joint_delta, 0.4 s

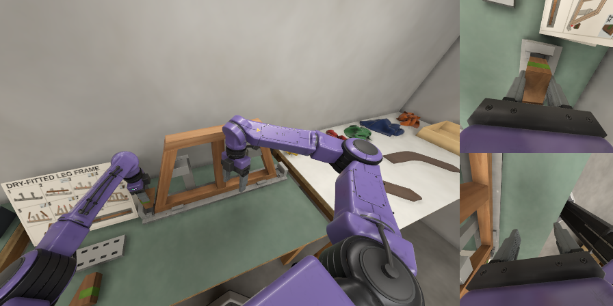R joints 94 62 92 112 67 117 84, 429 -220 290, -18 13 -98, -93 -33 13, 69. L joints 73 10 111 45 -79 -110 -31, 648 115 154, 0 1 -100, 99 -15 0, 42. Torso joints 756. Base. Head -28 42. Camera 124 -39 759, 66 -35 -67, -47 -88 0

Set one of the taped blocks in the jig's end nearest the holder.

R500500500501499500500500 L500497499493496507494490
